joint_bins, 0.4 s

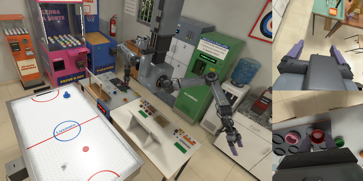R joints 9 99 -121 107 22 -7 77, -85 -560 63, 0 0 -100, -9 100 0, 46. L joints 54 145 -86 95 -44 -11 148, -50 892 453, -10 70 -71, 99 14 0, 94. Torso joints 545. Base. Camera 968 933 1322, -52 -61 -60, -82 56 13

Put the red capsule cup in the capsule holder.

129 124 130 114 125 137 134 115 128 128 128 128 128 128 128 255 128 128 128 128
